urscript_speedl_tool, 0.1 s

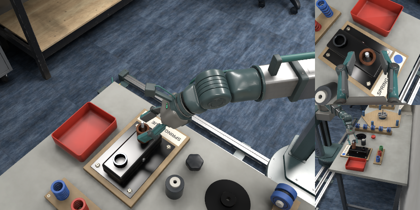R -33 669 457, -69 72 4, 6 0 100, 54. Camera 782, 0 78 62, 100 0 0

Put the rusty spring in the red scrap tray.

speedl(in_tool([-0.013, 0.001, 0.051, 0.00, 0.00, 0.00]), a=5)
rq_move(113)
